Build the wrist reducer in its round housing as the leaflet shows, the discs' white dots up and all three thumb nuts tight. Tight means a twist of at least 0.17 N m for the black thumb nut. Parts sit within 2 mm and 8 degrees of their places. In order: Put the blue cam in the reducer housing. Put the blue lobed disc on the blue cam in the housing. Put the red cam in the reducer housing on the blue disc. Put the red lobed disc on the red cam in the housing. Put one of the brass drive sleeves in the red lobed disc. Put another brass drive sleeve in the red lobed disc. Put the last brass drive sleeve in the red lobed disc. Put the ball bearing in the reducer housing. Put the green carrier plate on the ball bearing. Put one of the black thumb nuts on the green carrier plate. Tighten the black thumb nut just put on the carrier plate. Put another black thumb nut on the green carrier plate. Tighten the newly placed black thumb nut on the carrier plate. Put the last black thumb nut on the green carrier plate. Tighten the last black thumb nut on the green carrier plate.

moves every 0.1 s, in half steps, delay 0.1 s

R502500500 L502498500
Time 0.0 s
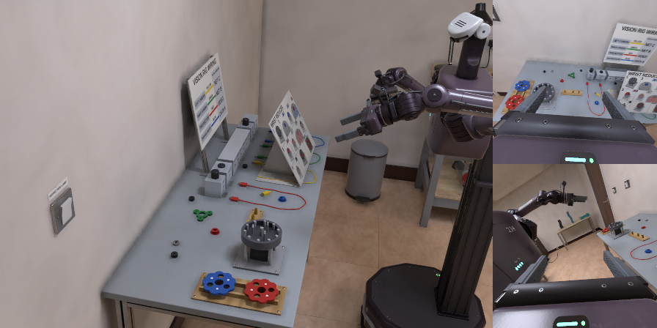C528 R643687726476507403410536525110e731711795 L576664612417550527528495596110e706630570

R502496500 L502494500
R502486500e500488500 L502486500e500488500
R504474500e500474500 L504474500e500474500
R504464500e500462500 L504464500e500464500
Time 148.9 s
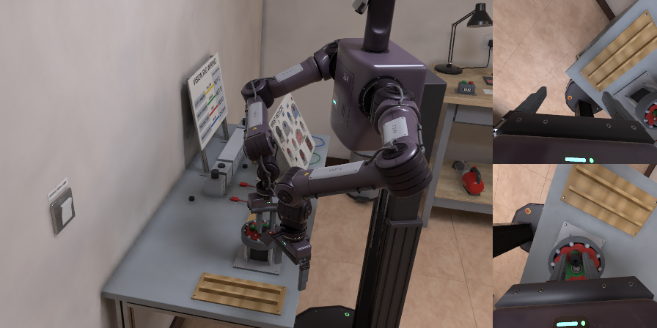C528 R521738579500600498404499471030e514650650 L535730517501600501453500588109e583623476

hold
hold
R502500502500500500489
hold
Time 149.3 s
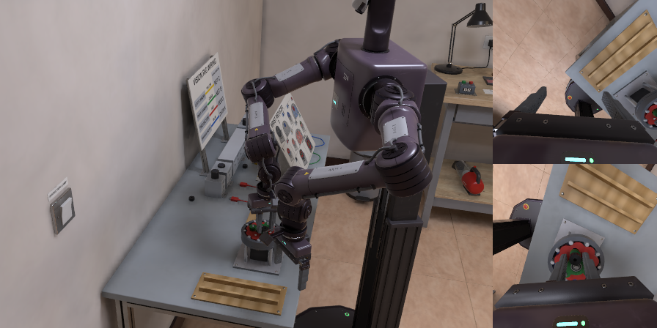C528 R521737579499600500404499471030e514650650 L535730518501600501453500588109e583623476

hold
hold
hold
R505498503500500500494
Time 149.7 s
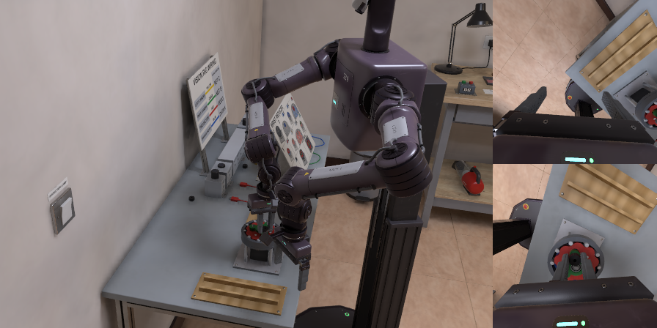C528 R521738579499600500404499471022e514650649 L535730518501600501453500588109e583623476

hold
hold
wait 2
R505498503500534498500e490474492
R504498501500572498500e485454485
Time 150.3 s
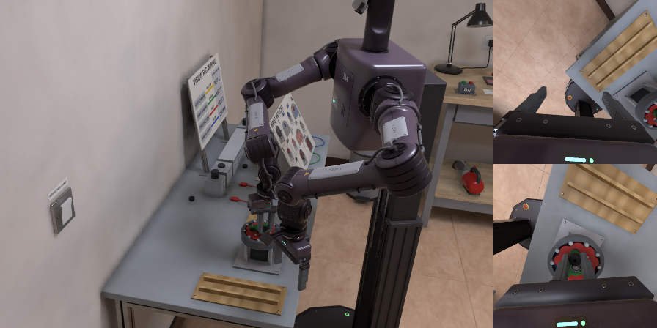C528 R521738579499600500403499475022e514650649 L535730518501600501453500588109e583623476

R505498503500592500500e487456484
R505498503500604500500e492468487
R505498503500608500500e497488496
R505498503498608500500e500496498
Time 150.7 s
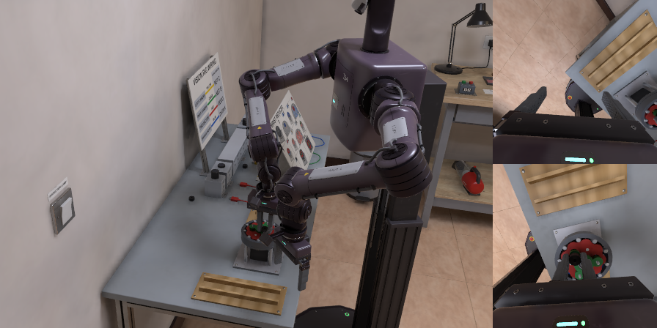C528 R521738579500600500411499545022e512642647 L535730517501600501453500588109e583623476

R505498503498608500500e499496496
R505498503500610500500e501502496
R505498503500610498500e501500496
R504498501500608498500
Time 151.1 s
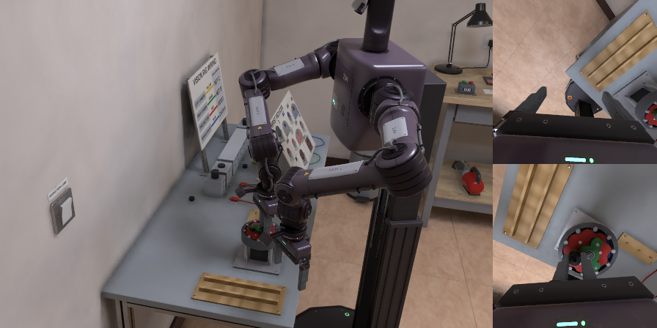C528 R521738579499600500473500596022e512641647 L535730518501600501453500588109e583623476

R504498501500608500500e502504498
R504498501498610500500e500500498
R504498501500610500500e500498500
R504498501500608500500e501500496
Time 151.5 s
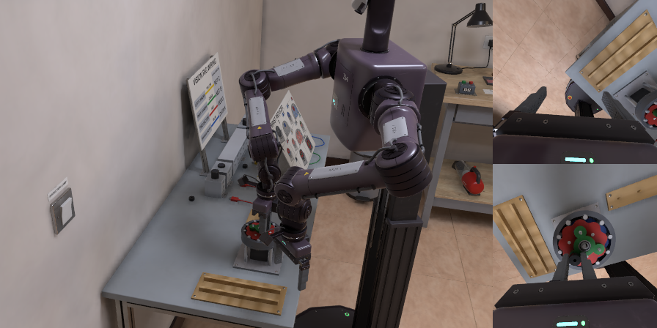C528 R521738579499600500553500585022e512642647 L535730518501600501453500588109e583623476

R504498501498608500500e500502502
R504498501498610500500e500498498
R504498501498608500500e501500496
R504498501498608500500e501500496
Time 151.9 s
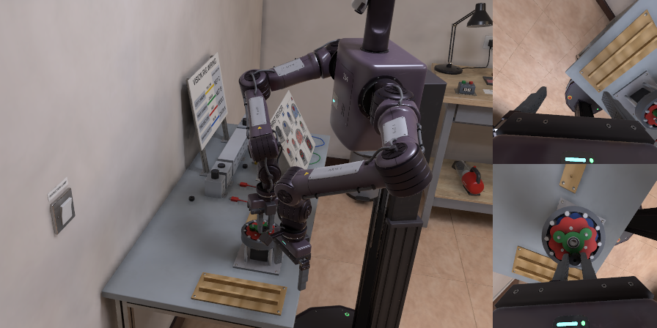C528 R521738579499600500598501518022e512642647 L535730518501600501453500588109e583623476

R504498501498608500500e500500500
R504498501498608500500e500504502
R504498501500610498500
R504498501500608498500
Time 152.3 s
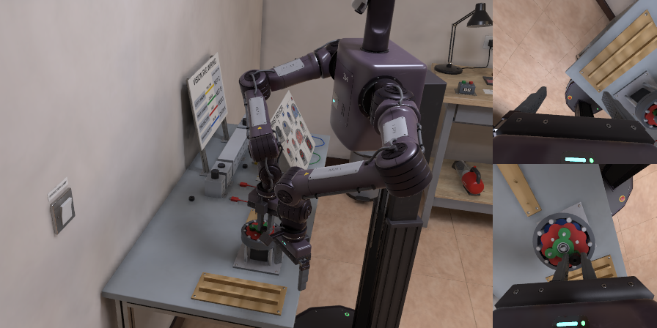C528 R521738579499600500580501440022e512642647 L535730518501600501453500588109e583623476

R504498501498598500500e507524507
R504498501498582500510
R502498502500548500507
hold
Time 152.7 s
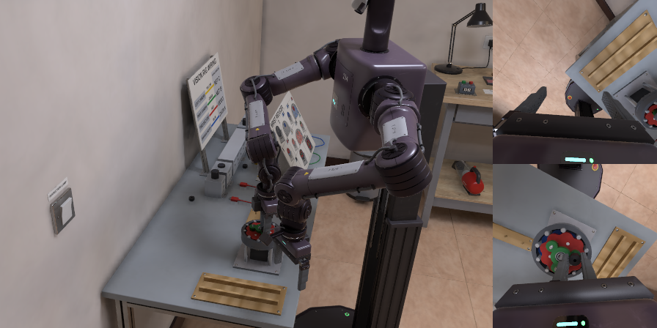C528 R521738579500600501523501403027e514648649 L535730518501600501453500588109e583623476

R502498502498502500500
hold
hold
hold
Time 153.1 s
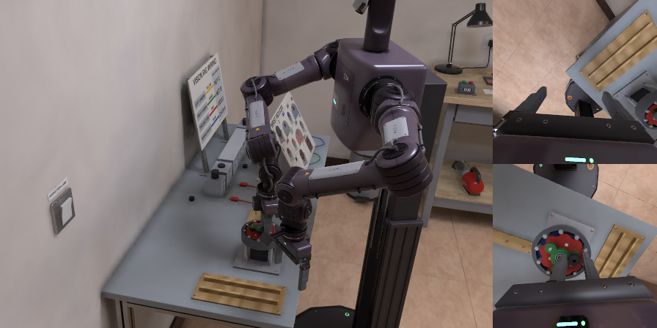C528 R522738579499600500522500402029e514648649 L535730518501600501453500588109e583623476

hold
hold
R502500502500474500500
R502500502500446500500
R501498504500420500500
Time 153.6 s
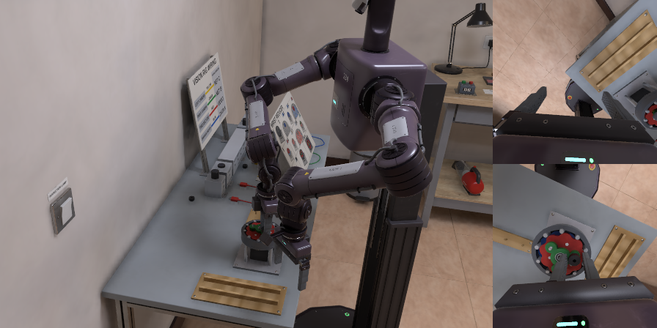C528 R522738579500600500535500406029e513647649 L535730518501600501453500588109e583623476

R500498502500400500500e492468487
R502498502500392500500
R502498502500392500500
R502498502500392500500e494466481
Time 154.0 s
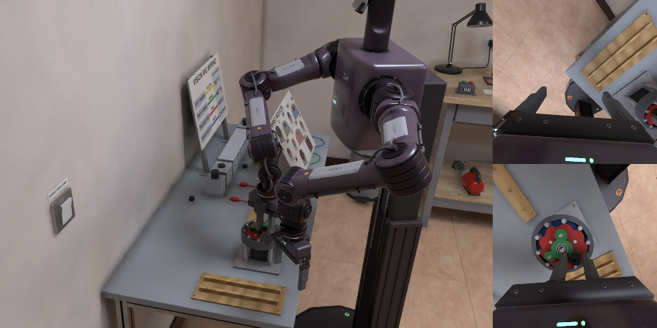C528 R521738579500600500585500447029e512642647 L535730518501600501453500588109e583623476

R503498504500392502500
R503498504500392502500
R500498502500392500500e498462478
R500498502500392500500
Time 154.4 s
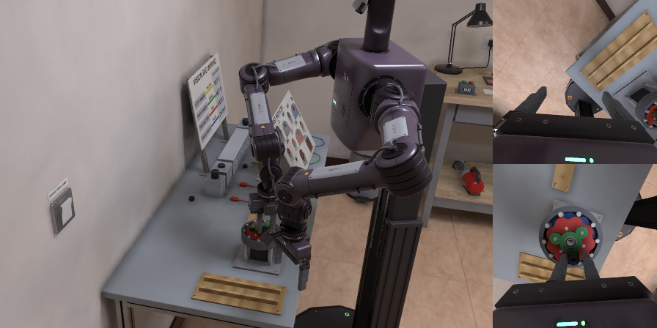C528 R522738579499600500597501526029e511635644 L535730518501600501453500588109e583623476

R502498502500392500500
R503498504500392500500
R503498504500392500500e503478483
R500498502500392500500e503484485
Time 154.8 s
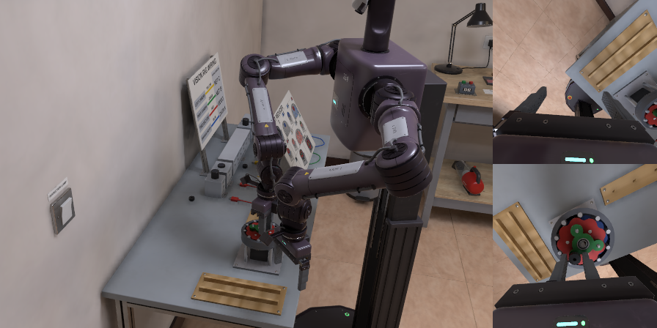C528 R522738579500600500536500593029e511625639 L535730518501600501453500588109e583623476

R500498502500390500500e502490491
R503500504500392500500e500502502
R502500502500392500500e500506502
R500498502500392500500e501502496
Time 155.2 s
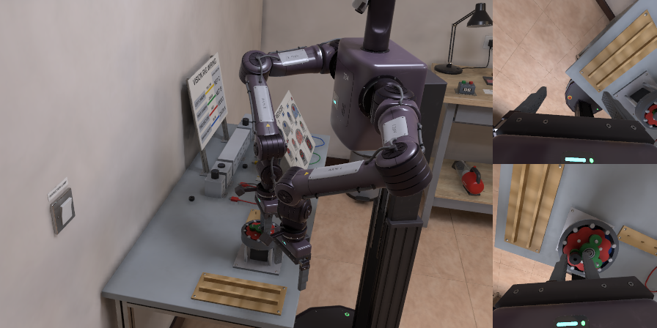C528 R522738579500600500465500594029e511624638 L535730518501600501453500588109e583622476

R502498502500392500500e501500496
R502498502498392500500e499504504
R502498502500392500500e500504502
R501498504500392500500e501500496
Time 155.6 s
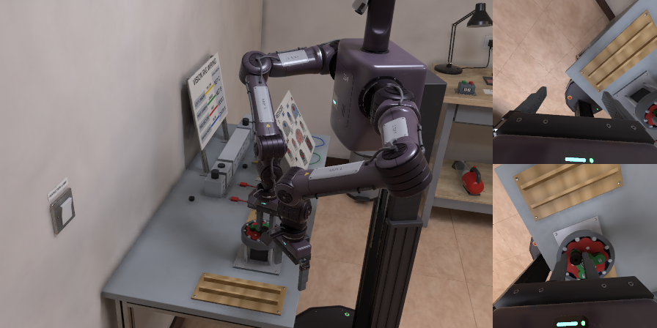C528 R522738579500600500407500538029e511625638 L535730518501600501453500588109e583623476

R503500504500392500500e501502496
R502500502500392500500e500504502
R502498502500390500500e501500496
R500498502500390500500e502494498
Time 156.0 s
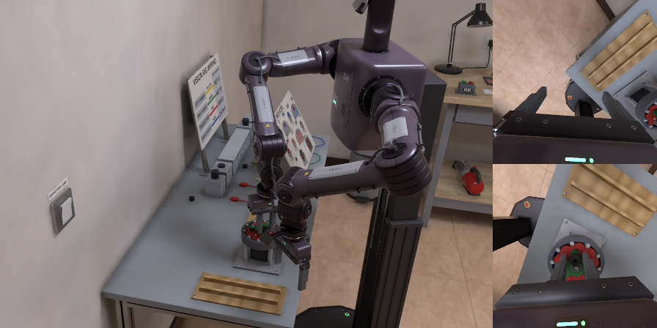C528 R522738579500600500410500457029e511625638 L535730518501600501453500588109e583623476

R502498502500396500500
R502500502500412500500
R501500504500434500500
R503498504500464500500
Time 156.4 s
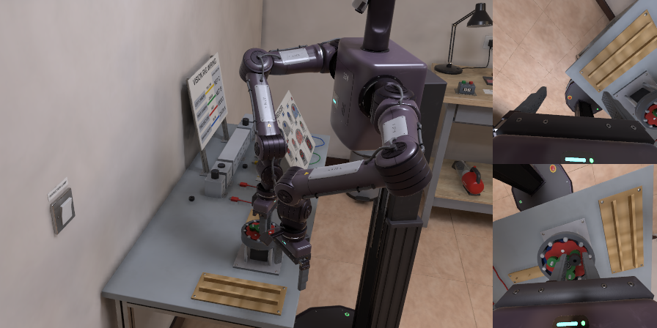C528 R522738579500600500470500405029e512620635 L535730518501600501453500588109e583622476

R502498502
R500498502500498500500
R501498504500500500489
hold
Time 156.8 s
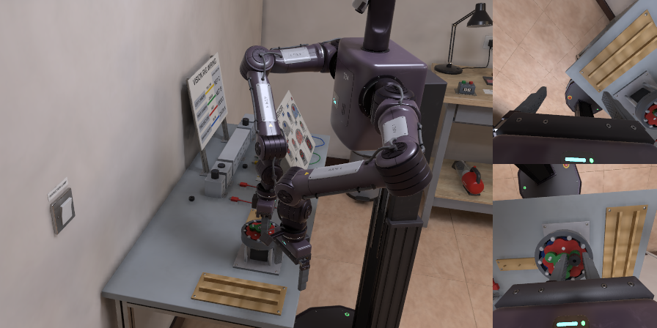C528 R521738579500600500480500402029e512619635 L535730518501600501453500588109e583622476

hold
hold
hold
hold
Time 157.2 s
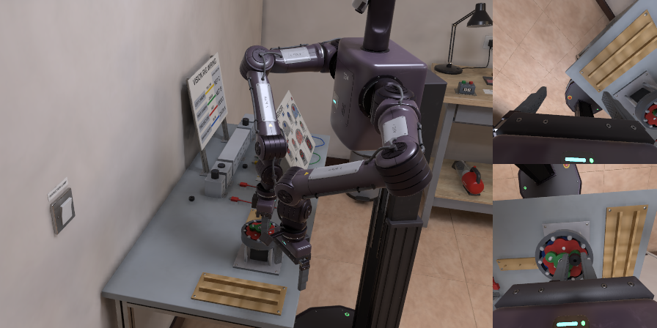C528 R521738579500600500480500402022e512619635 L535730518501600501453500588109e583622476

hold
R502500502498500500494
hold
R502500502500500500500
hold
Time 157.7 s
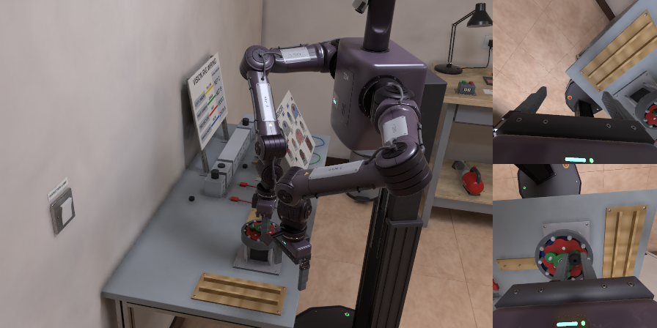C528 R521738579500600500480500402022e512619635 L535730518501600501453500588109e583622476

R502500502500504500500
R502500502500526500500
R502500502500552500500
R502500502500580500500
R502500502500600500500
